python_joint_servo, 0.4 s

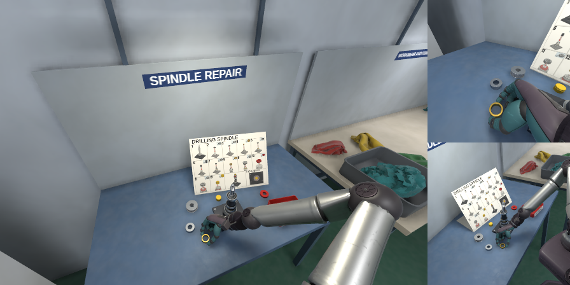R joints 39 69 55 121 -5 4 -38, 381 223 14, -39 42 -82, 73 68 0, 21, tips 16 20 125, 15 69 126, 6 44 74, -10 40 66, -21 39 59. Torso joints 663. Base. Camera 30 160 765, 81 7 -58, 8 -100 0
arm.servo_j([0.687, 1.209, 0.953, 2.112, -0.085, 0.077, -0.661])
arm.gripper.move(0.021)
arm.move_thumb(0.016, 0.020, 0.125)
arm.move_index(0.015, 0.069, 0.126)
arm.move_middle(0.006, 0.044, 0.074)
arm.move_ring(-0.010, 0.040, 0.066)
arm.move_little(-0.021, 0.039, 0.059)
torso.move(0.663)
base.move(0.000, 0.000, 0.000)

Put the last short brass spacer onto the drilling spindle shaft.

arm.servo_j([0.687, 1.211, 0.953, 2.112, -0.086, 0.075, -0.662])
arm.gripper.move(0.003)
arm.move_thumb(0.016, 0.033, 0.122)
arm.move_index(0.017, 0.056, 0.122)
arm.move_middle(0.006, 0.044, 0.071)
arm.move_ring(-0.010, 0.040, 0.064)
arm.move_little(-0.021, 0.040, 0.057)
